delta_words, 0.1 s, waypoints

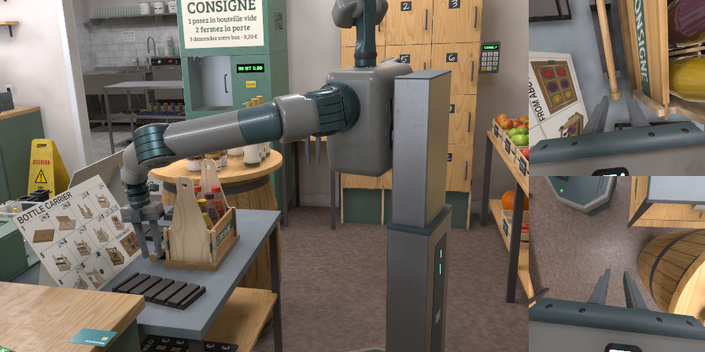R 184 570 2183, 0 100 0, -93 0 37, 30. L -388 682 1540, 13 99 -3, 96 -13 -26, 39. Base. Camera 724, -1 28 96, 100 5 0

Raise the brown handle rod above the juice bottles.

R right 0 tipaway 0 L down 17 tipaway 0 B500500500
